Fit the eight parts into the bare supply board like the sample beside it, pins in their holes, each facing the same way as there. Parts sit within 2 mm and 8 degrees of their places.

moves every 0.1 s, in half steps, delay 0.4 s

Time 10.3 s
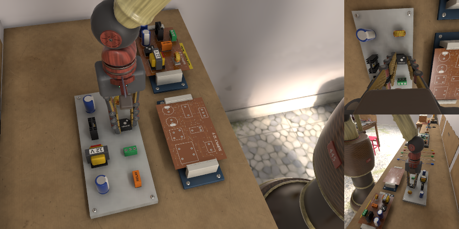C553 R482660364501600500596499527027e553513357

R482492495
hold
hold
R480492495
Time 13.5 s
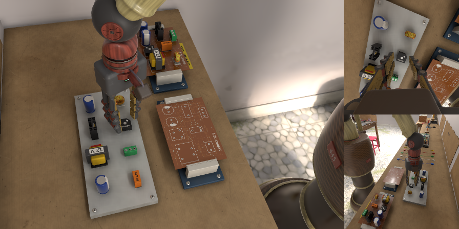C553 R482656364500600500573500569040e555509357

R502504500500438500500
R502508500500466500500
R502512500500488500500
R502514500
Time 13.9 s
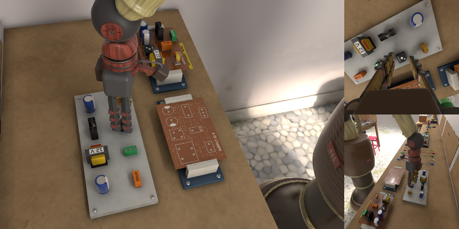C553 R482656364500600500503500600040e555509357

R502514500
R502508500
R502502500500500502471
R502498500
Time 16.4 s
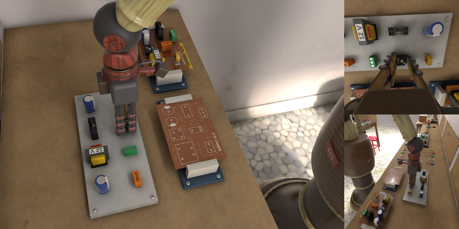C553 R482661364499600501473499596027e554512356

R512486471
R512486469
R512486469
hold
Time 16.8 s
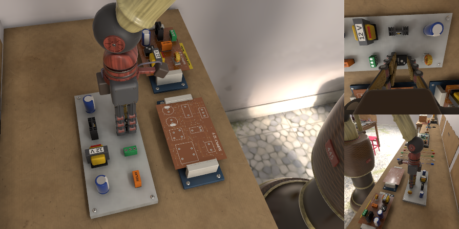C553 R482661364499600502473498596027e554512356

hold
hold
hold
R502496498500500500500
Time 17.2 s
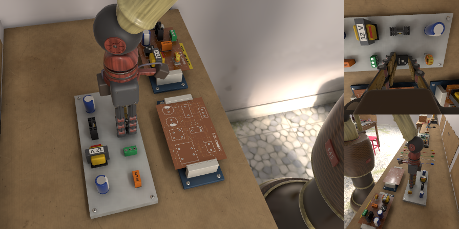C553 R482661363499600502474498596032e554511355

hold
hold
hold
hold
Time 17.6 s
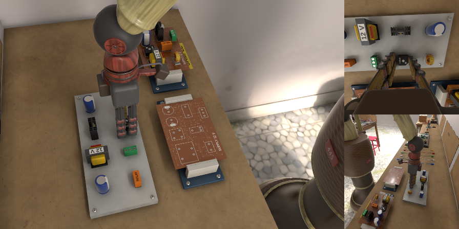C553 R482661363499600502473498596035e554511355

R507494486494500500504
R507494484490498497500
R507494482
R509494482
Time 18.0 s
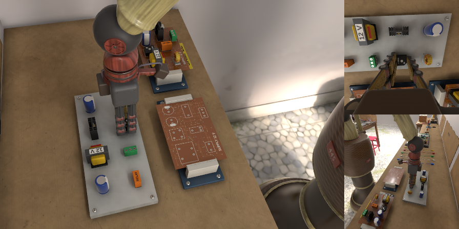C553 R482661364499600503473497596027e554512356

R509494478
R507494482
R509492480
R509490476
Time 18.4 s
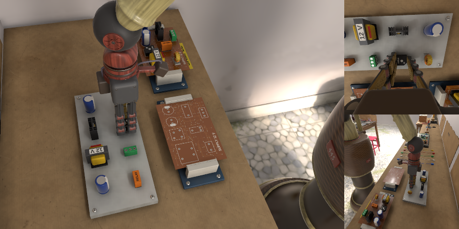C553 R482661363500600500473500596031e554512357

R509490474
R511488473
R512486471
R512486469
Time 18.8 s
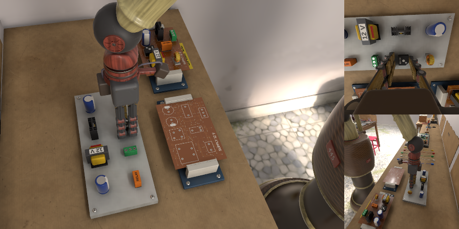C553 R482661363500600500473500596038e554512356

hold
hold
hold
hold
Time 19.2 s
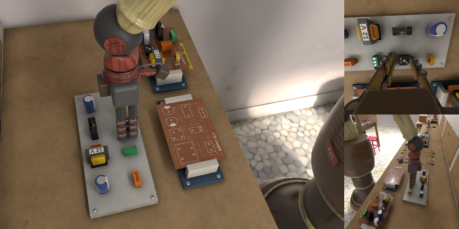C553 R482661362499600501473499596041e554511355

hold
hold
hold
hold
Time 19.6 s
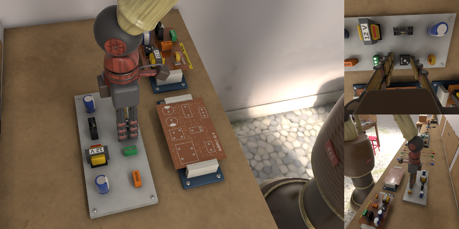C553 R482661362499600501473499596045e555511355

hold
hold
hold
hold
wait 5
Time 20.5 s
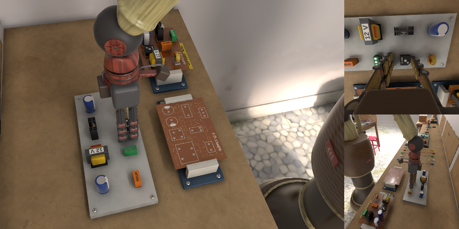C553 R482661361499600501473499596047e555511354

hold
hold
hold
hold
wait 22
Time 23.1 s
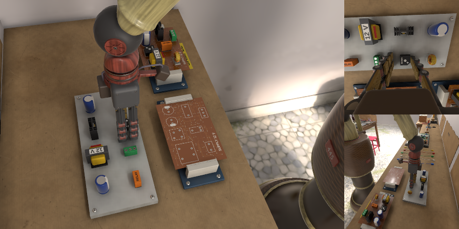C553 R482661361499600501473499596046e555511354

hold
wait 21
R509488480
R509486486
R507486490494500498468
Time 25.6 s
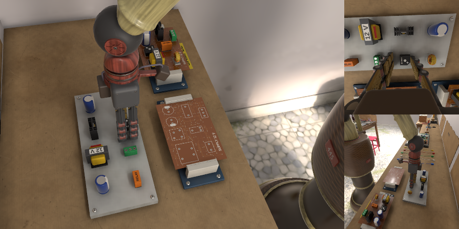C553 R482661361499600501473498596045e555511354

R507488490
R507488488
hold
hold
hold
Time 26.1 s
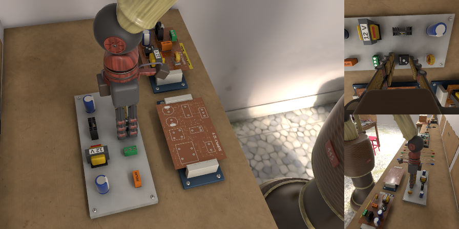C553 R482660362499600501473499596039e555511355

hold
hold
hold
hold
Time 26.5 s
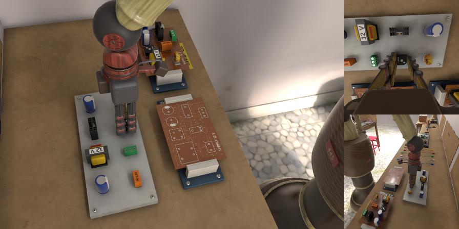C553 R482660364499600501473499596027e554511356

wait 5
R511486479
R511484479
hold
R511482479
hold
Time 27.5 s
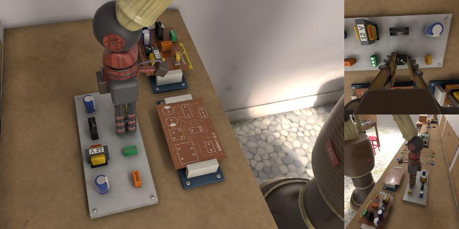C553 R482660364499600501473499596027e554511356

hold
hold
R509484478
hold
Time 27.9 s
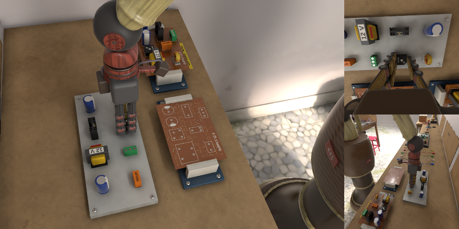C553 R482660364499600501473499596028e555511356

hold
hold
hold
hold
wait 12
